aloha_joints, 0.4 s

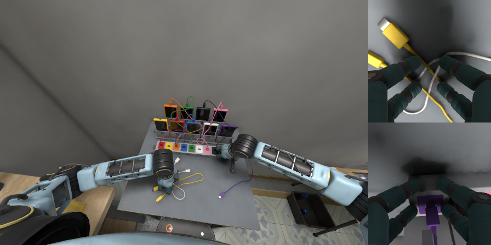R joints 49 51 -76 116 43 -73 -23, 452 -158 41, 33 6 -94, 0 100 7, 15, tips 19 -16 131, 19 16 133, -19 22 132, -19 -24 129. L joints 29 39 -68 127 41 -98 -117, 291 98 20, 0 0 -100, 98 -20 0, 20, tips 19 18 131, 19 -18 131, -19 -18 131, -19 18 131. Torso joints 746. Base. Camera 130 9 624, 66 8 -74, 13 -99 0
[0.511, 0.677, -1.194, 2.211, 0.722, -1.713, -2.036, 0.17, 0.019, 0.018, 0.131, 0.019, -0.018, 0.131, -0.019, -0.018, 0.131, -0.019, 0.018, 0.131, 0.854, 0.884, -1.320, 2.026, 0.749, -1.277, -0.398, 0.14, 0.019, -0.016, 0.131, 0.019, 0.016, 0.133, -0.019, 0.022, 0.132, -0.019, -0.024, 0.129, 0.746, 0.000, 0.000, 0.000]

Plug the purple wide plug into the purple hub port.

[0.512, 0.676, -1.193, 2.206, 0.723, -1.712, -2.039, 0.17, 0.019, 0.018, 0.131, 0.019, -0.018, 0.131, -0.019, -0.019, 0.132, -0.019, 0.017, 0.131, 0.854, 0.879, -1.321, 2.015, 0.751, -1.274, -0.401, 0.14, 0.019, -0.016, 0.131, 0.019, 0.015, 0.131, -0.019, 0.019, 0.132, -0.019, -0.022, 0.133, 0.745, 0.000, 0.000, 0.000]
